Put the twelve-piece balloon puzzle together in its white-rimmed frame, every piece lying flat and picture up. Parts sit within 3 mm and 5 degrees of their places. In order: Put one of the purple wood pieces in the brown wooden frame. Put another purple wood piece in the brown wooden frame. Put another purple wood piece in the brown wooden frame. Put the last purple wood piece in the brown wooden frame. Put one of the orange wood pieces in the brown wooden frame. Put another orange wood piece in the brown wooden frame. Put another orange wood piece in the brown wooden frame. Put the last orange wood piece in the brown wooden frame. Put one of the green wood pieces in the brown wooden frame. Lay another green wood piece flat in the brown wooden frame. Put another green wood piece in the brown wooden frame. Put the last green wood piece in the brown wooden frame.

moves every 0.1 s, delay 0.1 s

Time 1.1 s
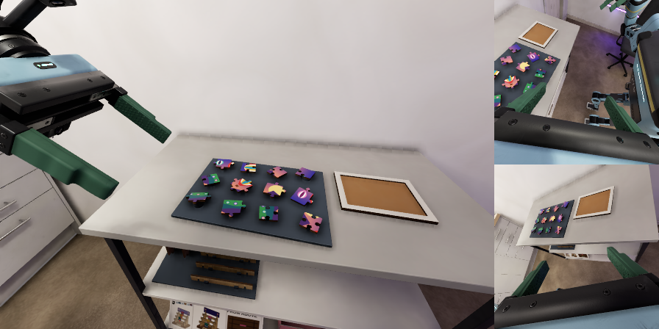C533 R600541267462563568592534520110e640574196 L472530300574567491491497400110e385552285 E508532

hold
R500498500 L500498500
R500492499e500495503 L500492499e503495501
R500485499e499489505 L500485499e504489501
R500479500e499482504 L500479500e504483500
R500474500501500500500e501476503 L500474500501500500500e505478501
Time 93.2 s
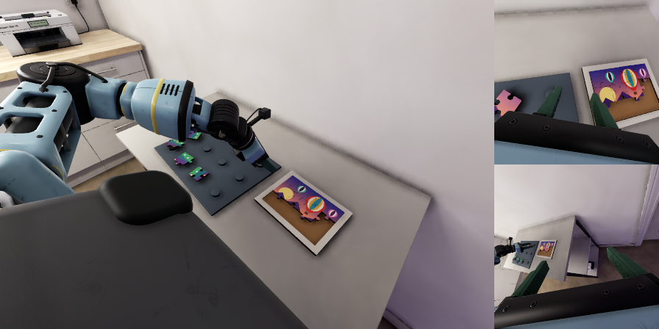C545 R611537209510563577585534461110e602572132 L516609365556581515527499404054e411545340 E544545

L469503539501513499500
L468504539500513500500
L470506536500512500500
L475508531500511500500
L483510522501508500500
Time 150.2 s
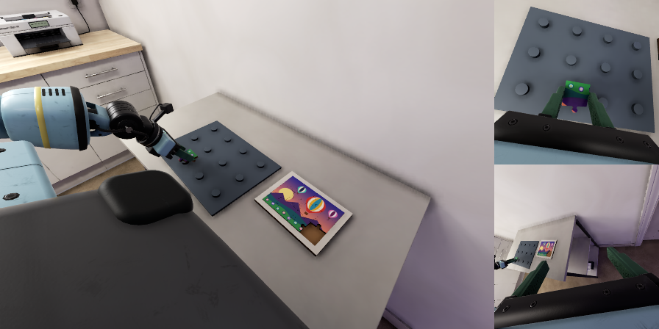C545 R612538209510563577585534461110e602572132 L459611370549583527548500412045e376538308 E544545

L539497474499537500500
L539498473500537500500
L539498473500537499500
L538499473500537500500
L538500473500537500500
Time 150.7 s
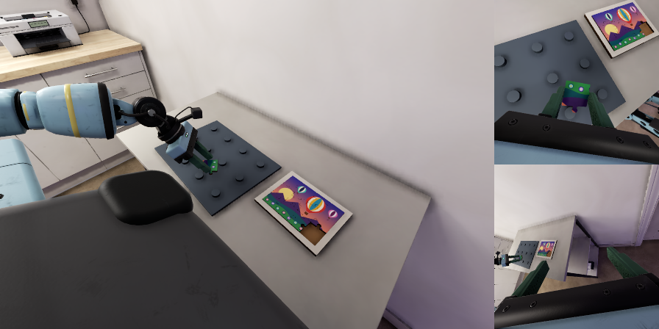C545 R611537209510563577585534461110e602572132 L478610356556583492487499401045e386544322 E544545

L538500473500538500500
L537501474500537500500
L537501474500537500500e546510532
L537502474500537500500
L537501475500537500500
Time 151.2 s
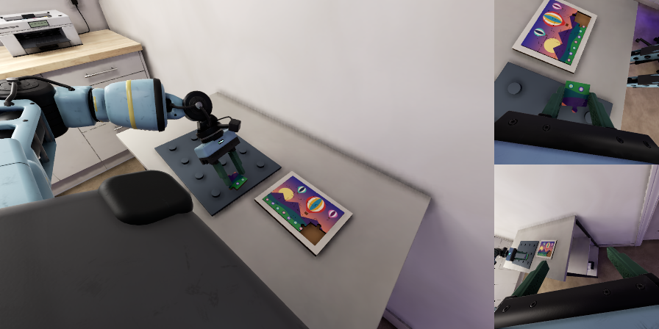C545 R612538209510563577585534461110e602572132 L500610340534583455421500439045e410550339 E544545

L536502474499537500500
L536502474500536500500
L536503475500536500500e567506513
L536503475500537500500
L536503476500537499500
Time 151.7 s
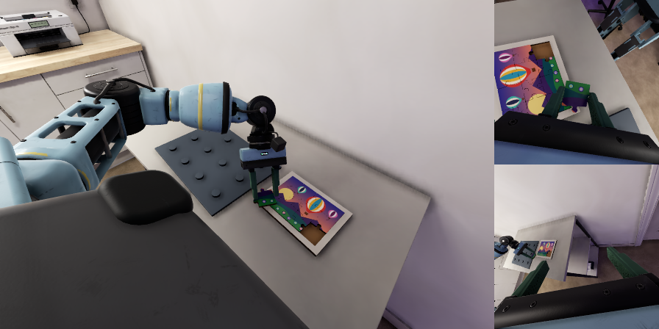C545 R611538209510563577585534461110e602572132 L520611326496582443400499505045e446555347 E544545

L536505476500537499500
L535506476501537500500
L534507477501535500500
L531508480500531499500
L525509484500526500500e549500477
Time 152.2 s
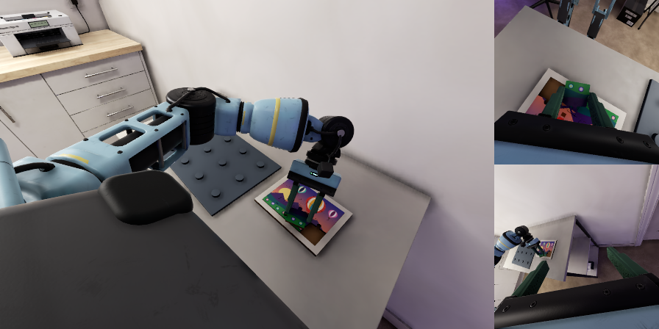C545 R611538209510563577585534461110e602572132 L537614314465582456421499562045e482558339 E544545

L517509489500517500500
L510508494500509499500
L503507498500504499500
L501504500
L500502500
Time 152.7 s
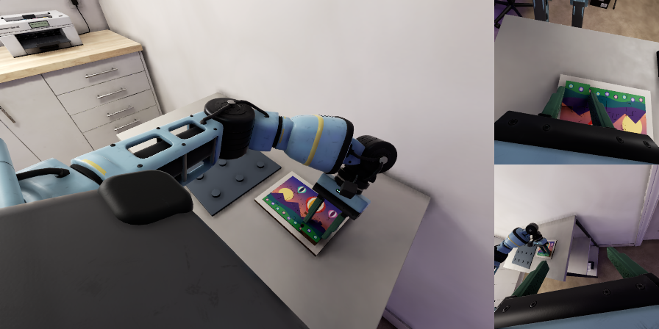C545 R612538209510563577585534461110e602572132 L544618310456583465438500578045e492559333 E544545

hold
hold
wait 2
L500503500
L500505500
L500505500
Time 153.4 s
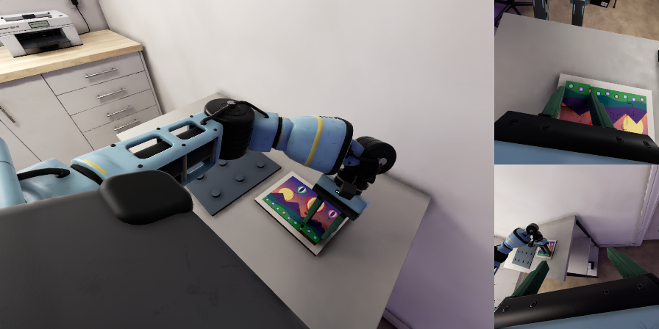C545 R612538209510563577585534461110e602572132 L543619310456583465438500578045e492560333 E544545

L500503500
L500503500
L500504500
hold
hold
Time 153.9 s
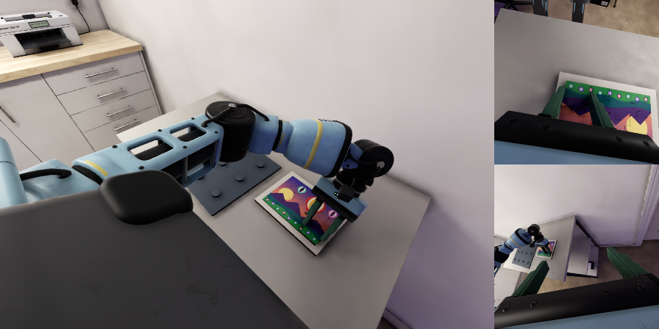C545 R612538209510563577585534461110e602572132 L543621310456583465438500578045e492561333 E544545

hold
L500500500500500500510
L500500500500500500505
hold
hold
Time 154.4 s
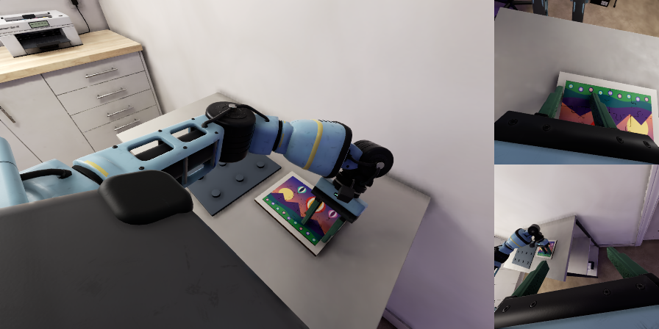C545 R612538209510563577585534461110e602572132 L543621310456583465438500578050e492561333 E544545

L500498500
L500494500
L498493498500500500468
L496496495
L496500495
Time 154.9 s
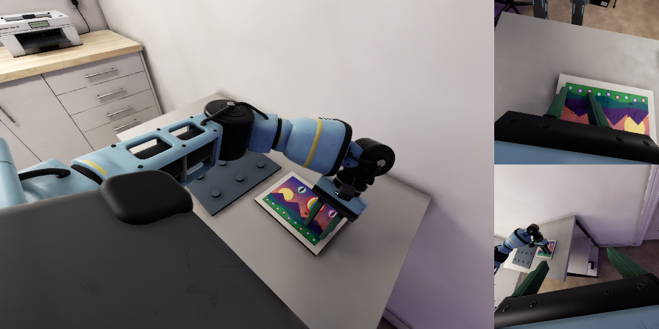C545 R612538209510563577585534461110e602572132 L542619309456583465438500578018e491560334 E544545

L498503498
L499506500
L500507500
L500505500
hold
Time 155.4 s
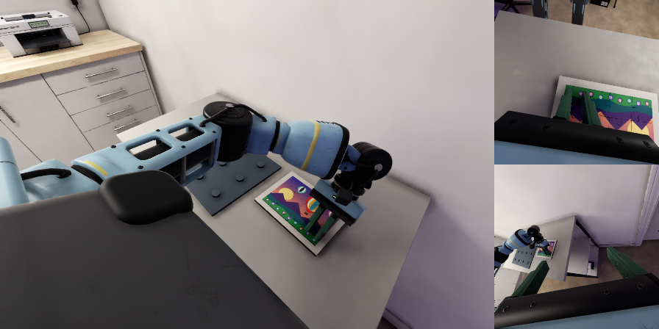C545 R612538209510563577585534461110e602572132 L542621309456583465438500578018e491561334 E544545

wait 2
L500496500
L500491500500499500540
L498490499500496500540
L496492497500492501540
L492491495500484501540
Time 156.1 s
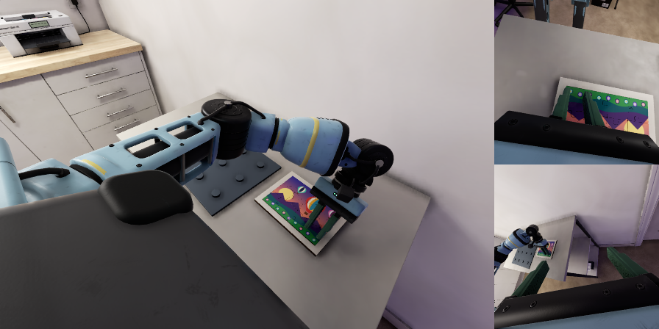C545 R612538209510563577585534461110e602572132 L541618308457582463435500576039e488560335 E544545

L488488493499476500540
L484485491499469500540
L482482490498463501535e448493520
L482480489498461501500
L482480489498460500500
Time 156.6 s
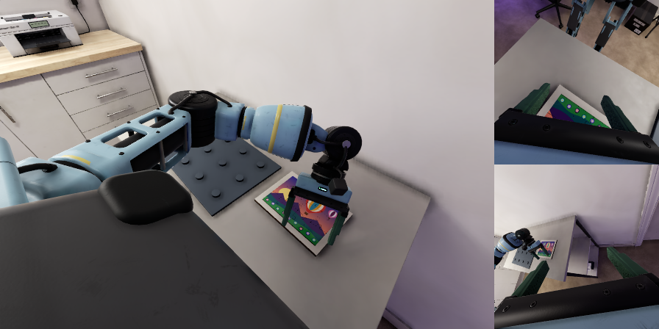C545 R612538209510563577585534461110e602572132 L534610304482581445405499530110e464557345 E544545

L482480490498460500500
L481480490498460500500
L481480491498460499500e441486497
L482480491498461499500
L484483492498466499500
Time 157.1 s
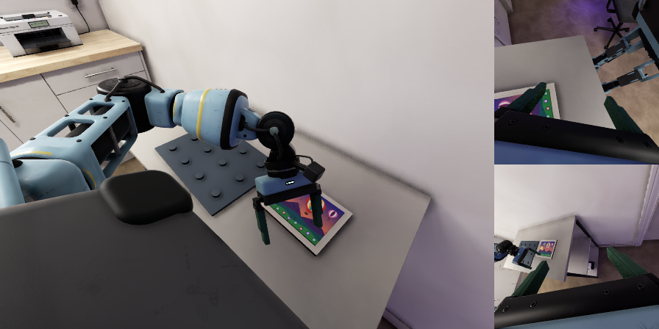C545 R612538209510563577585534461110e602572132 L523599298530580448413501450110e431551346 E544545

L486487493498473500500
L491490496499481500500
L495494498499488500500
L498498499
L499500500500499500500
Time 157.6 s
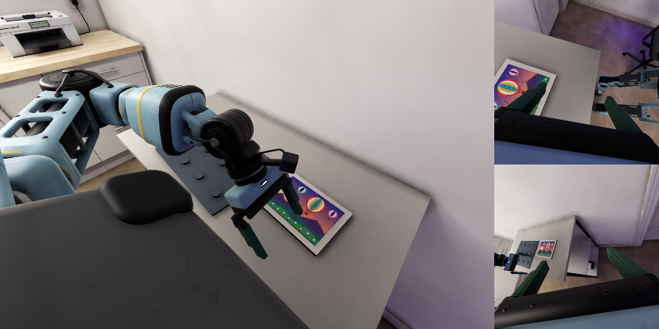C545 R612538210510563577585534461110e602572132 L518594296546579459433500425110e419549343 E544545

hold
L500500500
hold
hold
hold
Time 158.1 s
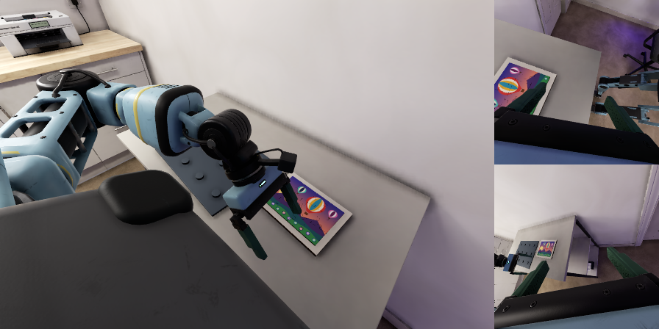C545 R612538209510563577585534461110e602572132 L518594296546579459434500425110e419549343 E544545

hold
hold
hold
hold
hold
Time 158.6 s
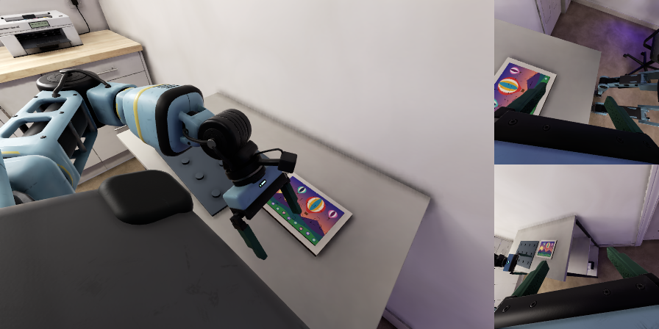C545 R612538209510563577585534461110e602572132 L518594296546579459434500425110e419549343 E544545

done
